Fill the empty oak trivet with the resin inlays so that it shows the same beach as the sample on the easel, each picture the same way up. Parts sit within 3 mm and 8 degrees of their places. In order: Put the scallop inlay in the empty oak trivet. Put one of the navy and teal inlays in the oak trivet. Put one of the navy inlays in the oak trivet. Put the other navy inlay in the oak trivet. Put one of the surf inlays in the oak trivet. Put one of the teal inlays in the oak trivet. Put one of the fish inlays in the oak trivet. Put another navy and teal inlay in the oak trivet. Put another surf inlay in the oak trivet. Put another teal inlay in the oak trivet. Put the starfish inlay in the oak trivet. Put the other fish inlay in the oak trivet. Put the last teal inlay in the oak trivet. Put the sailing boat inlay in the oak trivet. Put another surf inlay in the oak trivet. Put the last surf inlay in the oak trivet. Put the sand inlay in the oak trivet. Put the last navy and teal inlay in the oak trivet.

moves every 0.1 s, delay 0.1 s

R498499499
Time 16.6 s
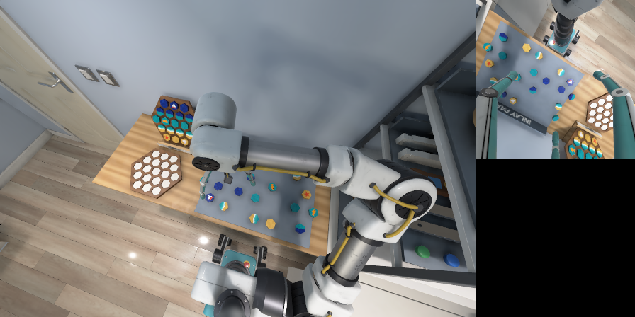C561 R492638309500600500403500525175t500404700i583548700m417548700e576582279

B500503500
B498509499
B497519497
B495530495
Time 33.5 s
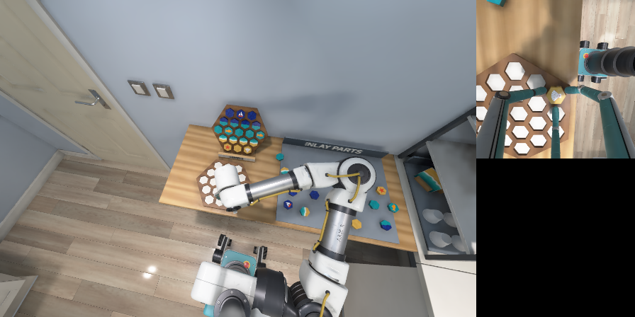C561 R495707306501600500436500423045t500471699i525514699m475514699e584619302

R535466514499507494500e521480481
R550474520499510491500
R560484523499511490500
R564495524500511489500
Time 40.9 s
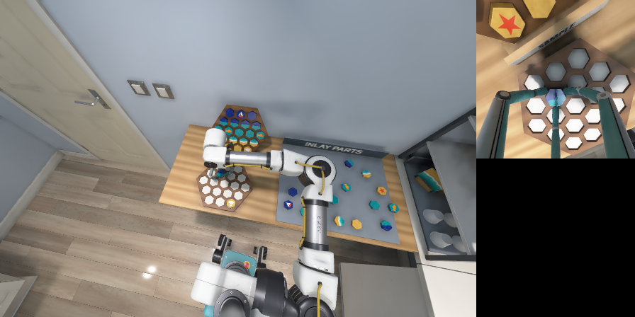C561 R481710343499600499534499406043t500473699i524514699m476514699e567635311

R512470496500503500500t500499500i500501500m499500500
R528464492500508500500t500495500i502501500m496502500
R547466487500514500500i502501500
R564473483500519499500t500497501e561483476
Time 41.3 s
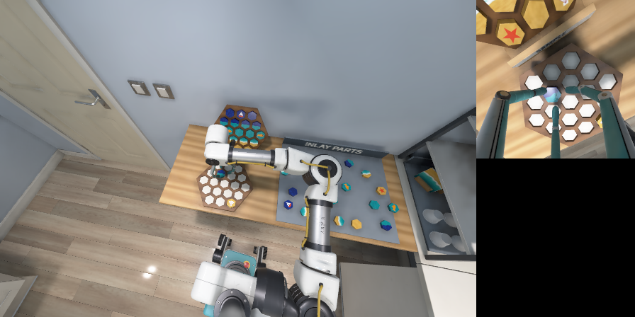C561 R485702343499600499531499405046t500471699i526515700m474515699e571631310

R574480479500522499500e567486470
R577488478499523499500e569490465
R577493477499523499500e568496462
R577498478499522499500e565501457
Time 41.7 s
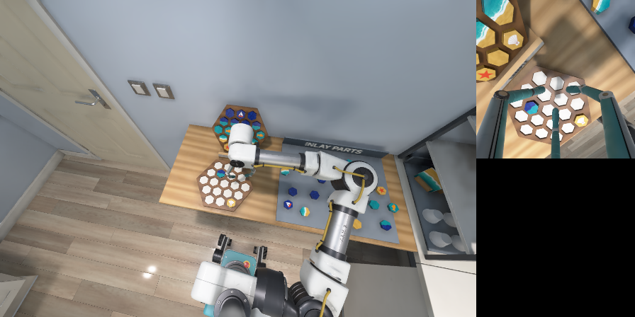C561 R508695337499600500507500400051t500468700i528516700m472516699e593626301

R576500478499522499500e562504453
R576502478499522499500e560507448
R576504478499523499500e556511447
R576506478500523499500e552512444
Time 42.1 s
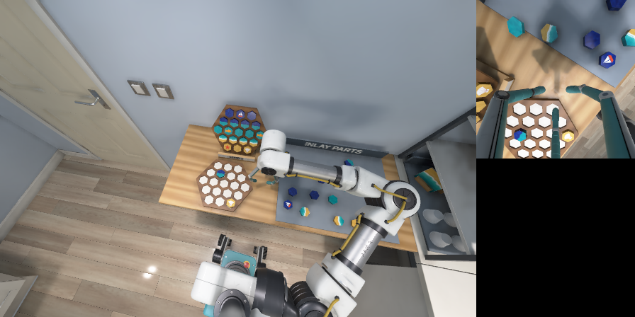C561 R537695330499600500478499402051t500468700i528516700m472516699e619627281

R575508478500523499500e548515441
R568508480500520499500e540514444
R555507483499517499500
R536506489499511499500
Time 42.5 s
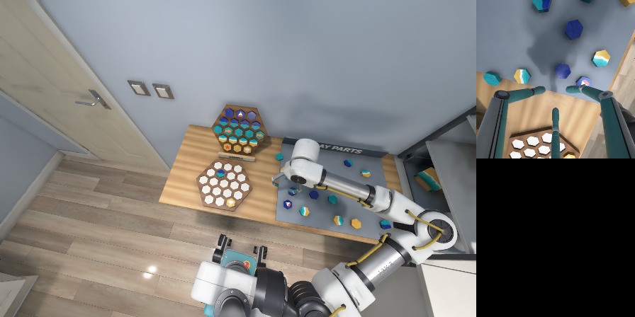C561 R562698323499600500454500411051t500468700i528516700m472516699e633632262

R518506495500506499500
R505506498
R500505499
R498503499
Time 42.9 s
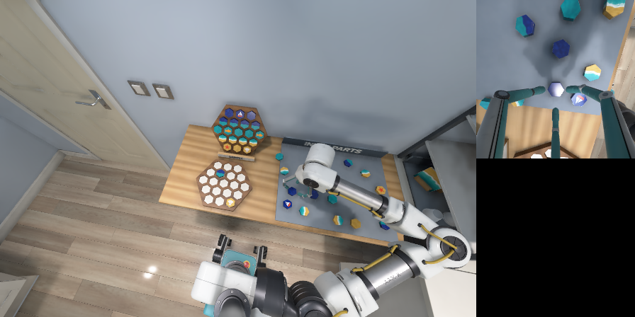C561 R569701322499600500447500415051t500468700i528516700m472516699e635634259

hold
R499500500
hold
hold
R499511499500501499500
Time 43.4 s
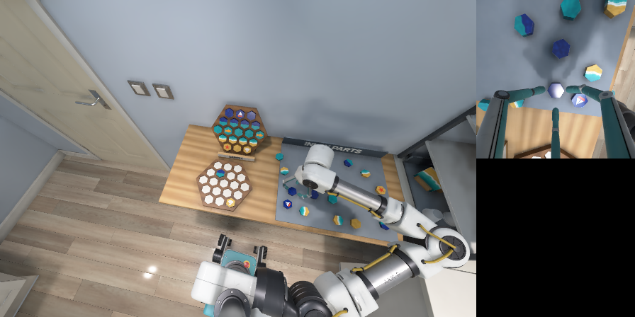C561 R569701322500600500447500415051t500468700i528516700m472516699e635634259

R498521499
R498526499
R498521500t500503500i497499500m502499500
R499515499t500506500i495497500m504498500
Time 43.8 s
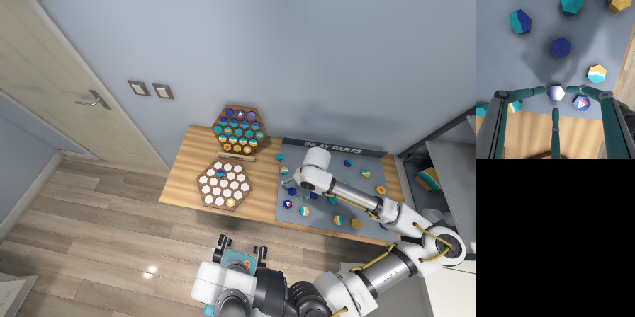C561 R569708321500600500446500416051t500468700i528516700m472516699e636638259

R499510499t500506500
Rt500506500i496497500m504498500
Rt500506500i496497500m504498500
Rt500506500i495497500
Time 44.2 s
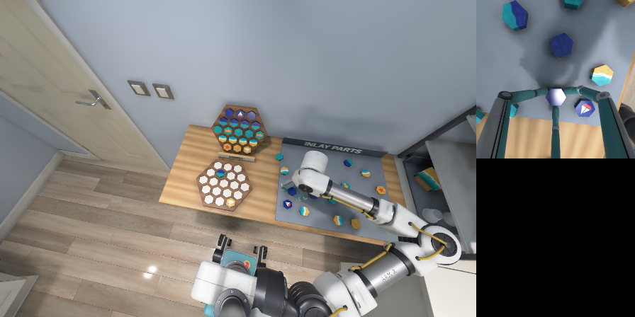C561 R569712321500600500446500416039t500476700i522513700m477514699e636639259

Rt500502499i497499499m501499500
Rt500506498i492495497m507495498
Rt500510496i487492495m513492496
R499496499t500512496i486491495m515492495
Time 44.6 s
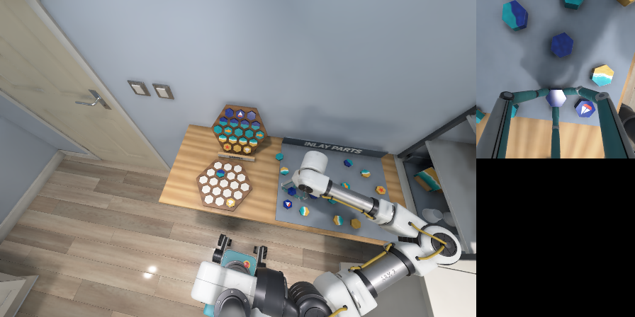C561 R569712321500600500446500416036t500478700i521513699m477513699e636639259

R499491499
R495481501500501500500e497488501
R489470504t500510498
R475464511500502500500
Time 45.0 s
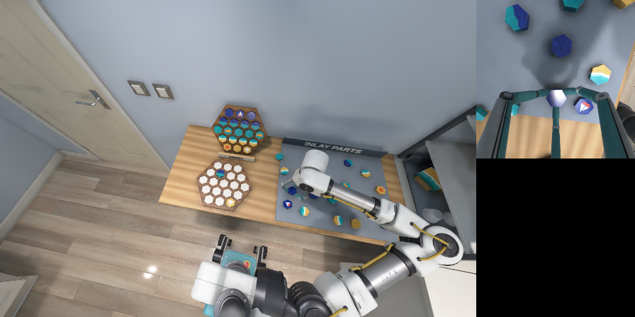C561 R568708322500600500446500416035t500479699i521513699m478514699e635638259

R457464519500502500500
R442471526500503500500
R432480530499504500500e456480555
R429489532500504500500e452484554
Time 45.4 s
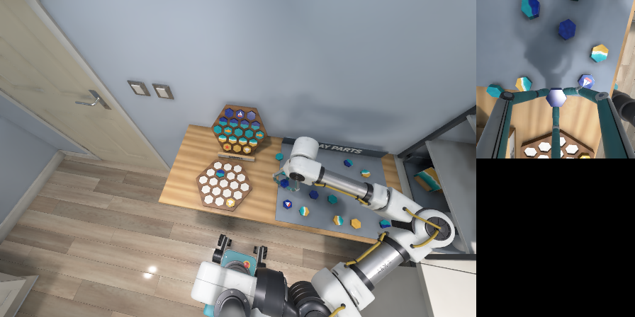C561 R552697329500600500443500418035t500478699i521512699m478513699e624628275

R428495532500504500500e448488552
R428500532501504501500e447494549
R429502532501504501500e445497545
R429504532501504501500e442500541
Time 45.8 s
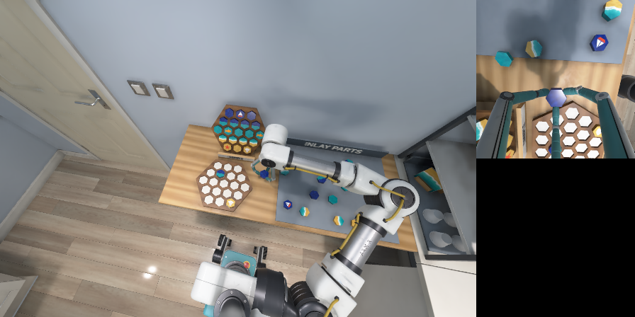C561 R531696339500600499440499420035t500478699i521512699m478513699e610625288

R430508530501504501500e440504538
R438509528501504501500e446505531
R449508522
R466507514501502501500
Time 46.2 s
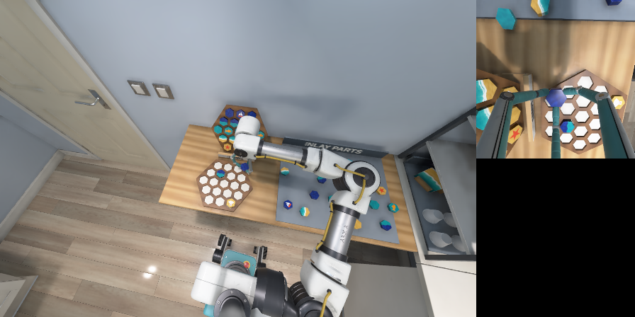C561 R509698349500600499436499423035t500478699i521512699m478513699e590625301

R482506507
R493505503
R498504500
R499503499
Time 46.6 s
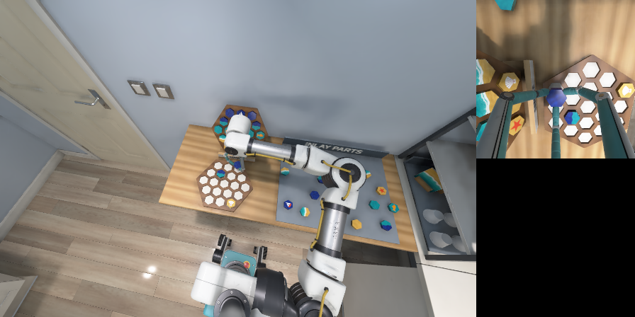C561 R503701352499600500435499424035t500478699i521512699m478513699e583626305

R499502499
R499501499
R499501499
hold
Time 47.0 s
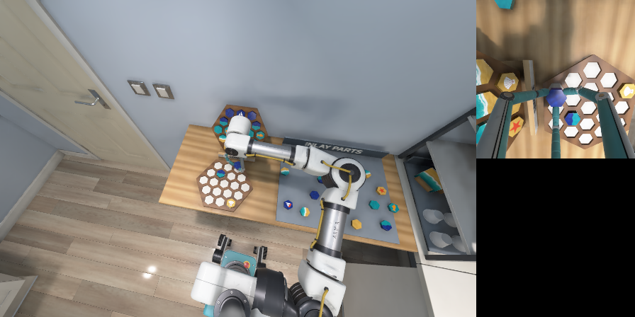C561 R503702351499600500435499424035t500478699i521512699m478513699e583627305

hold
hold
R499510499500500499500
R500520499500501498500
R499523499i486492496m513491496
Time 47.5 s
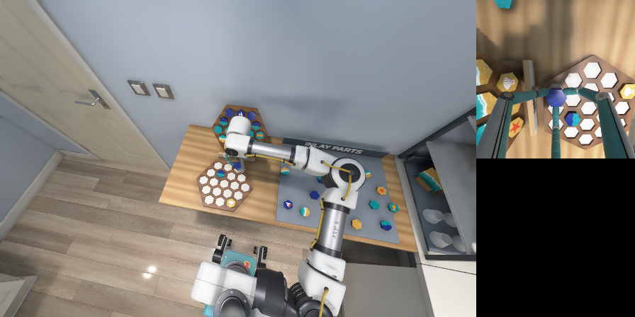C561 R503703352499600500435499424035t500478699i521512699m478513699e582628306

R499517500
R499509500
R499505499t500508498i489494497m510494497
R499503499t500503499i496498499m504498499
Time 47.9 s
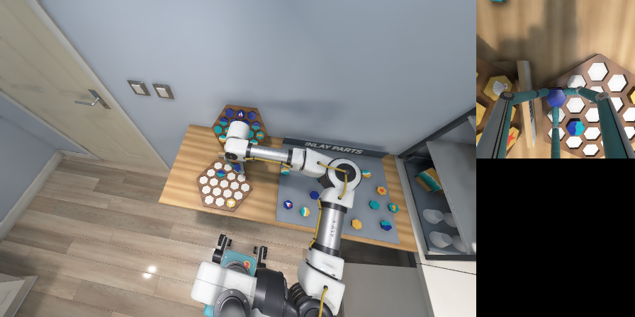C561 R503709352500600500435500424035t500478699i521512699m478513699e582631306

Rt500499500i501500500m500501500
Rt500499500i501500500m499501500
Rt500498500i502501500m499501500
Rt500498500i502501500m498501500
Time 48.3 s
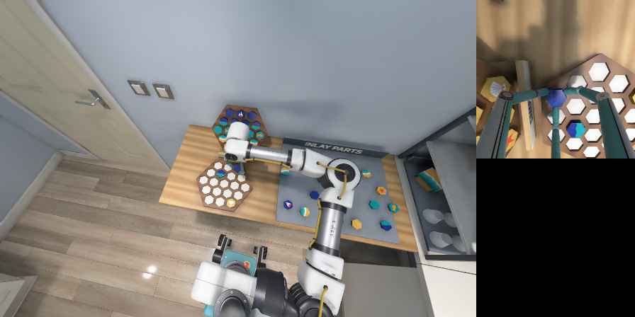C561 R503710352500600500435500424039t500476699i522513699m476514699e582631306

Rt500497500i504502500m497501500
Rm497501500
Rm497501500
R499497499m499501500
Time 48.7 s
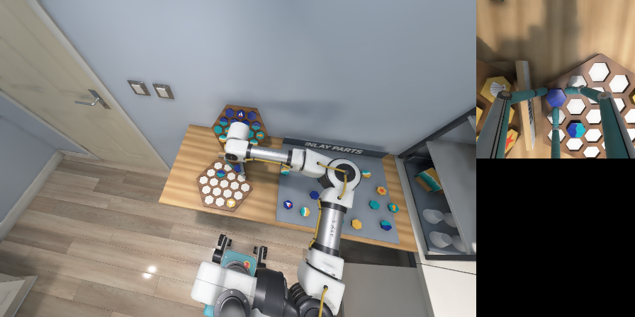C561 R503710352500600500435500424045t500473699i525515699m474515699e582631306

R499492499i499500500
R503482498t500498500i499500500m501500500e503489496
R510471495500501500500m501499500
R524466490500504500500t500495500i503501500m499500500
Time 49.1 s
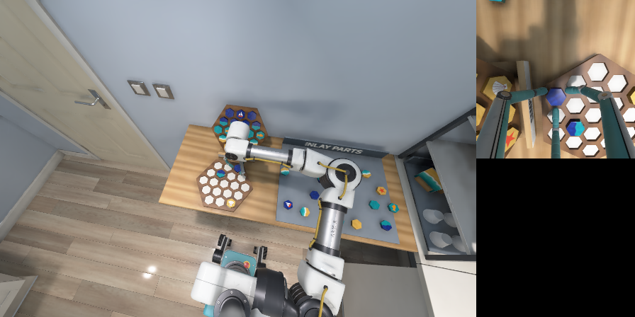C561 R503708351500600500435500424046t500473699i525515699m473516699e583630306

R542467483500507500500
R557473477500510500500
R567480473500512500500e558490463
R569487471500512500500e559492457
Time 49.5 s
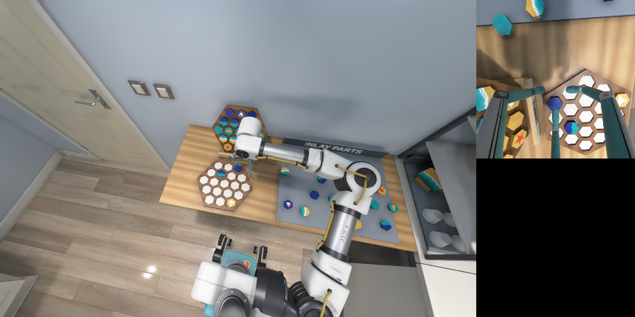C561 R519697346500600500429500430051t500468699i528516699m472516699e600624296

R570492471499512499500
R570496471499512499500
R570498472499512499500
R570499472499512499500e549508446
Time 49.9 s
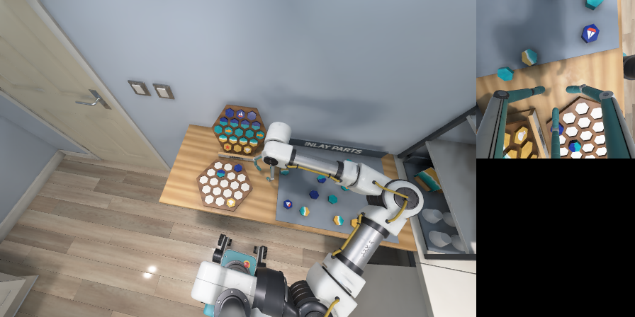C561 R539695339500600500420500440051t500468699i528516699m472516699e614624285

R570501471500512499500
R570503471499512499500
R570505471499511499500
R569506472499511500500e533517440
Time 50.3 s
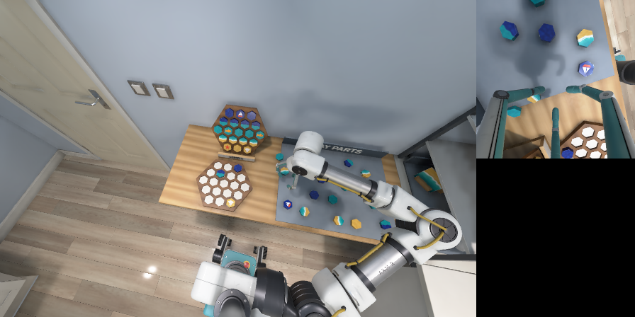C561 R566695328500600500412500453052t500468699i528516699m472516699e633628261

R567507472500512500500
R560506475500511499500
R548506479500509499500
R532506487499506499500
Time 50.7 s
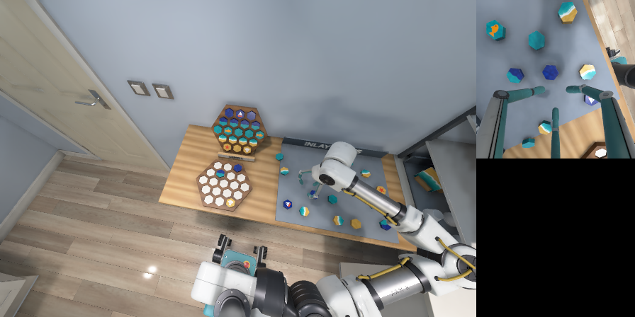C561 R586697320499600500407500464052t500468699i528516699m472516699e640633246

R516506493
R505506497
R500505499
hold
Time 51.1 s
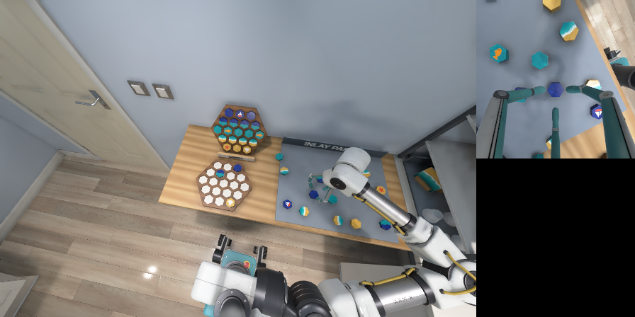C561 R595700317500600499405500469052t500468699i528516699m472516699e642636240

hold
R498500499
hold
hold
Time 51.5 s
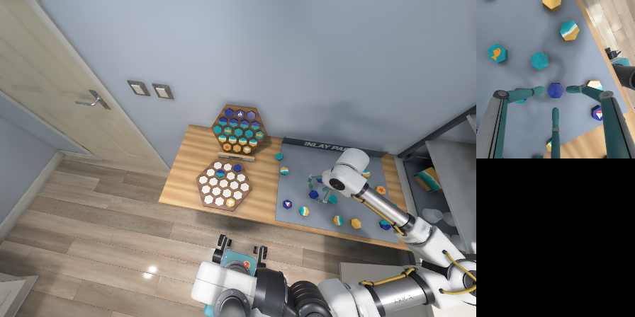C561 R595701317500600499405500469052t500468699i528516699m472516699e642637240

hold
R499510500501501500500
R499520500
R499525499
R498521500501501500500t500503500i498499500m502499500
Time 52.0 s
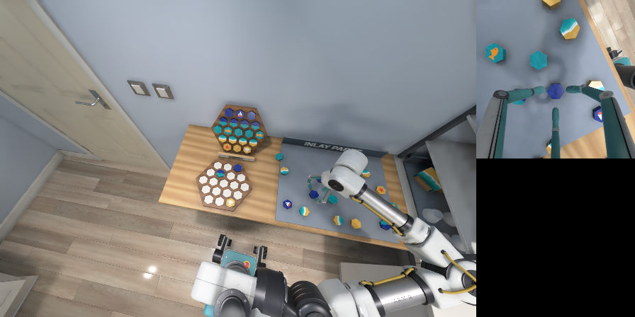C561 R595705317500600500405500469052t500468699i528516699m472516699e642639239

R498515499t500505500i496498500m504498500
R498509499t500505500
R499505499t500505500i496498500m503498500
Rt500505500i496498500m503498500
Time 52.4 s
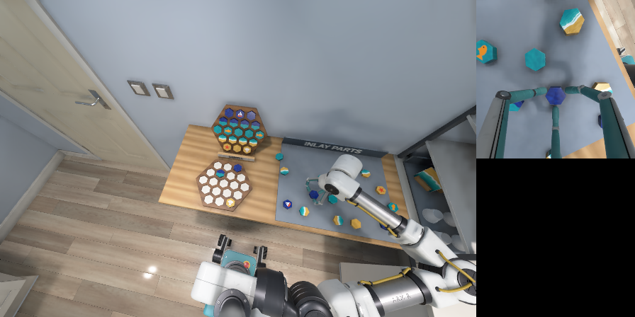C561 R595710317500600500405500470043t500472699i525514699m476514699e643641239

Rt500505500i496498500m503498500
Rt500501500i500499500m503498500
Rt500503499i496497499m503498499
Rt500507498i491494497m509495498
R499496500t500512496i485492495m513492496
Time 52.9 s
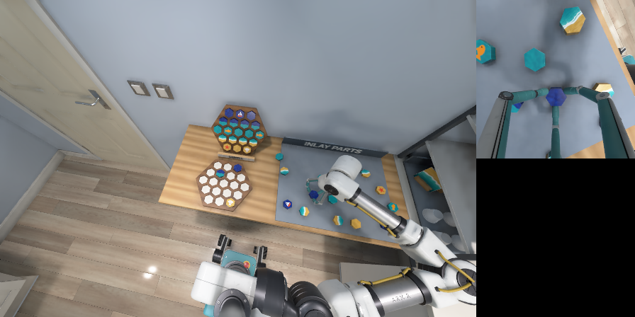C561 R595711317500600501405500470036t500477699i522513699m478513699e643641239

R499490500
R494481501e499490503
R486472503500501500500t500509498i487491496m513492496
R470468509500503500500
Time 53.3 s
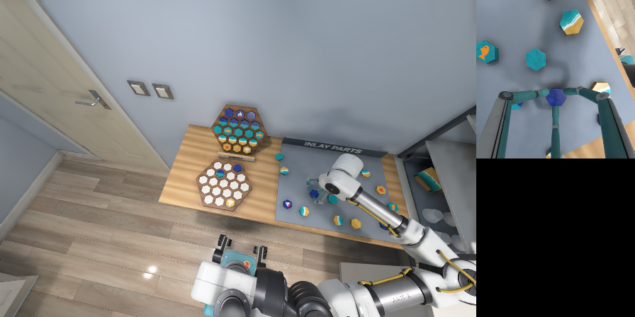C561 R593707318500600501405500470035t500478699i521513699m478512699e642638240

R452468515500505500500
R438474521499507500500e479475549
R430480523499508500500e473474555
R427486524500508500500e468477557
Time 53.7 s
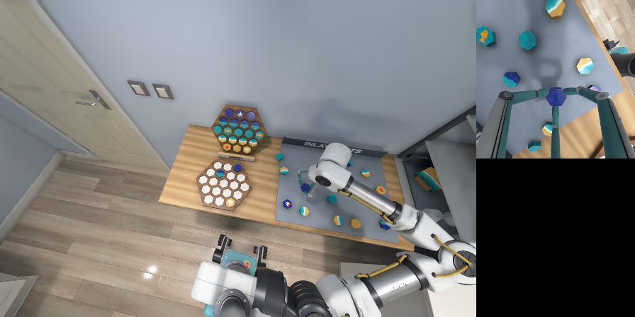C561 R576698324500600500403500477035t500477699i521513699m478512699e635630255

R426490524500508500500e464481557
R426494523500508500500e461484555
R426496524500509500500e457485553
R426497524501509501500e453488551
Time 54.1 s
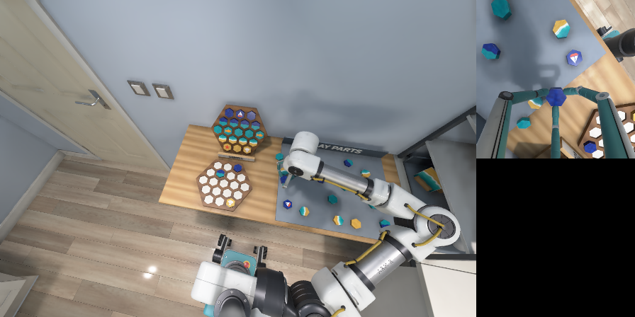C561 R554695331501600500401501485035t500477699i521513699m478512699e626624270

R426498524501508501500e449490549
R426500524501508501500e448493545
R426501523501508500500e445494542
R426502523501508500500m514493496e441495539
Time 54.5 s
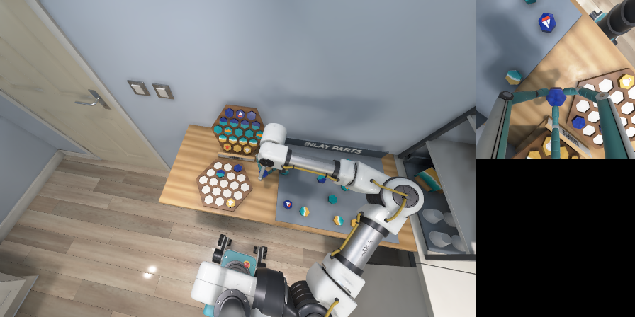C561 R530695339501600500400501495035t500477699i521513699m478512699e608620287

R425502523501508500500
R426504524500508501500
R426504524501508501500
R427505524501509501500e434505524
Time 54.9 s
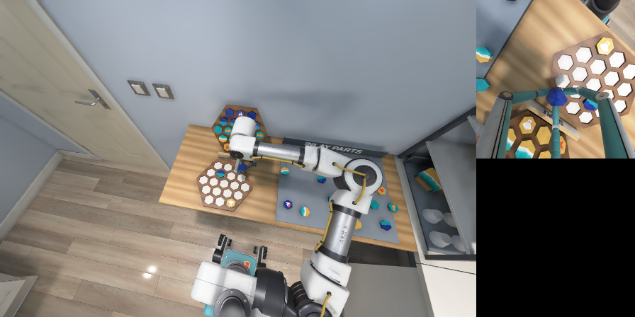C561 R502697348501600499400501506035t500477699i521512699m479513699e581619303

R428506523501509500500e430507521
R436506520501508500500e435505515
R448505516501506500500
R465504510
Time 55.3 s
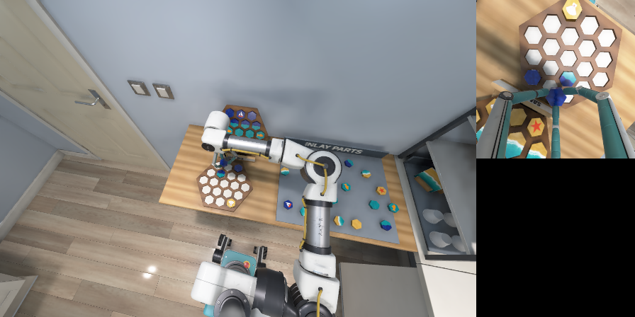C561 R483699354501600499401501515035t500477699i521512699m479513699e564620308

R481504505501502501500
R493505501
R498505500
R500504499
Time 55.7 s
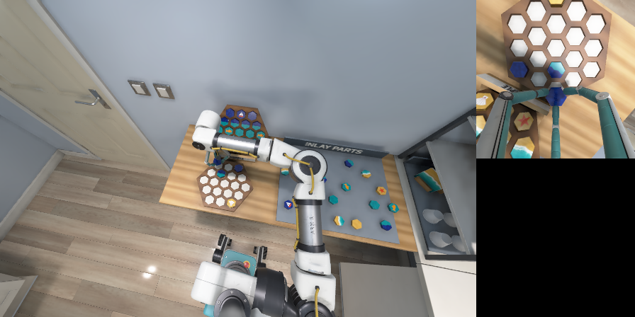C561 R477701356501600500402501517035t500477699i521512699m479513699e555622309

hold
R499501499
hold
R499500499
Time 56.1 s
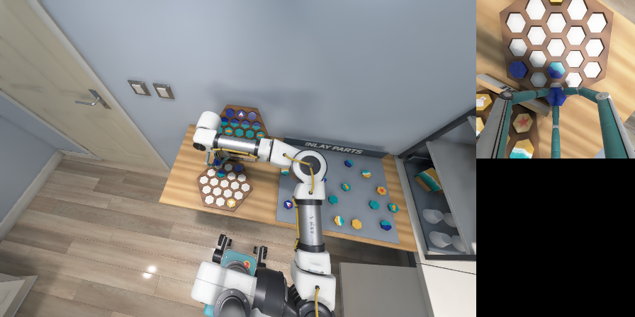C561 R476702357500600500402500517035t500477699i521512699m479513699e555623309

hold
Ri486493496m513492495
hold
hold
R500510498501501500500
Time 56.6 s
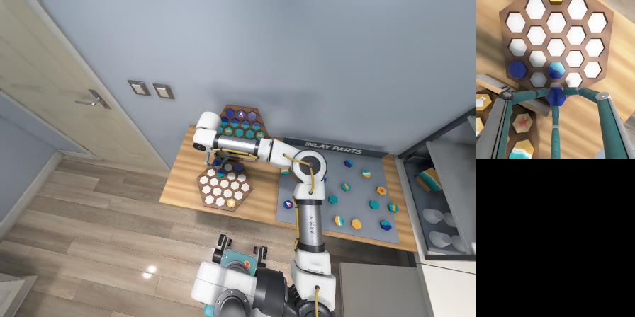C561 R476702357500600500401500517035t500477699i521513699m479512699e555623310

R500520497501502500500
R501523497
R500518498
R499510499
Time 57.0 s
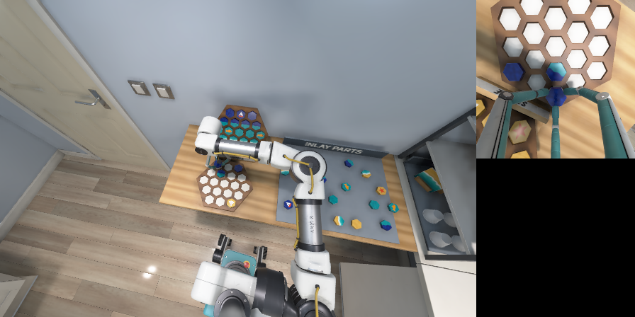C561 R477708356500600501402500519035t500477699i521513699m479512699e556626310

R499506499t500507498i490494497m510494497
Rt500502499i497498499m503498499
R499502499t500499500i501500500m499500500
Rt500499500i501501500m499501500
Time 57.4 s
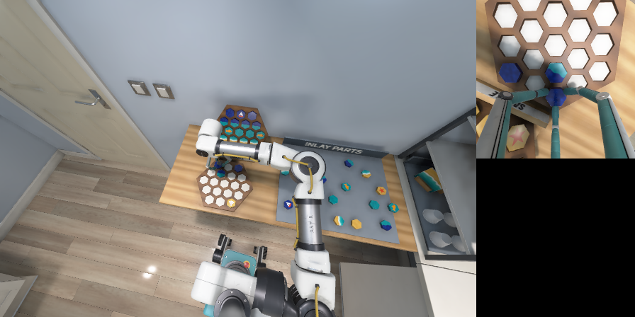C561 R477710356500600501402500519037t500476699i522513699m477513699e556627311

Rt500498500i501501500m499501500
Rt500498500i502501500m498501500
Rt500498500i502501500
Rm499500500
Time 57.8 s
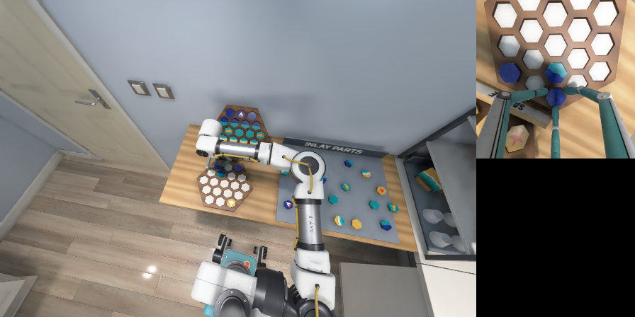C561 R477710356500600501402500519043t500473699i524515699m475514699e556627311

Rm501500500
R499496499
R499491499
R504481499500501500500t500498500e504490497
R511471498500503500500m499500500e509484495
R527465497500507500500t500495500i503501500m496502500e525479490
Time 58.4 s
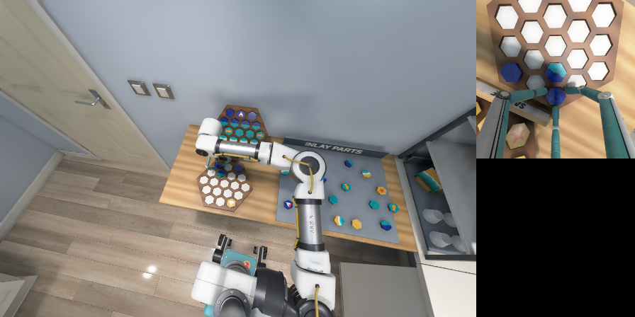C561 R477708356500600501402500519043t500473699i524515699m476514699e557626310

R545466494500512500500m496502501e540478487
R563473492500516500500e555482484
R573480492499518500500i501501500e561485480
R576487491499519500500
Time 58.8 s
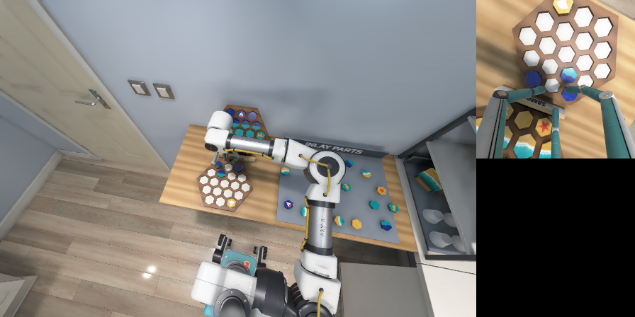C561 R493697355500600501406500533051t500468699i527516699m472516700e574617304

R577493491499519500500
R577497491499519499500e560497471
R576500491499519499500e556500470
R576502491499520499500e552502469
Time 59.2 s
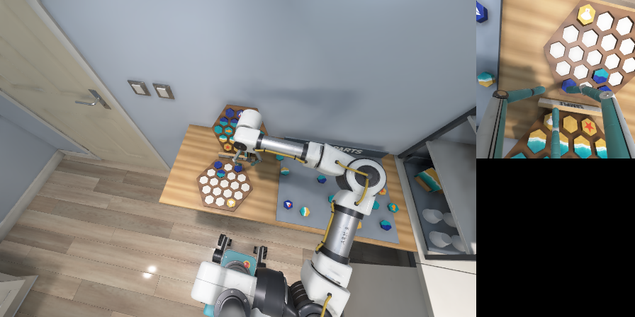C561 R516694353500600501414499551051t500468699i527516699m472516700e590616298

R575504492500520499500e552506466
R576507492500519499500e550508464
R574508491500519499500e544509466
R566508492499517499500e538508467
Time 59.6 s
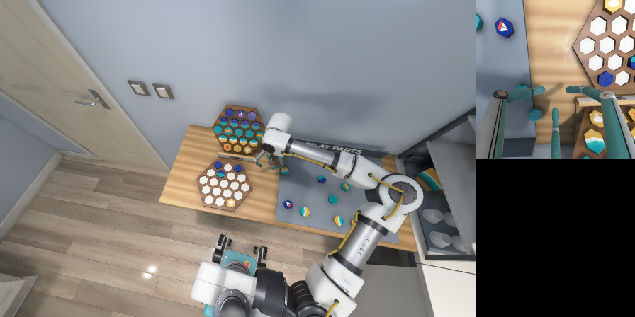C561 R542696350500600501428500569051t500468699i527516699m472516700e608616286

R553506493499515500500
R535507495499510500500
R518507498
R505506499500502499500
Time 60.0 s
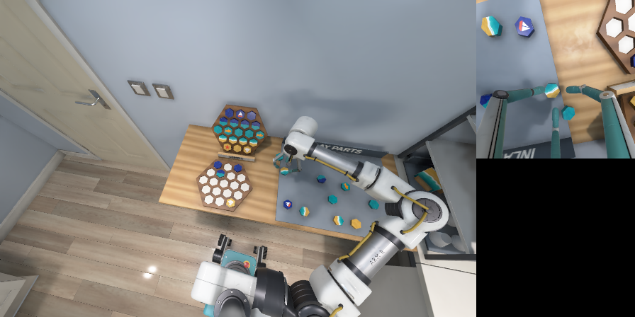C561 R561699348499600500441500581051t500468699i527516699m472516700e618619277

R499505500
hold
hold
R499500499
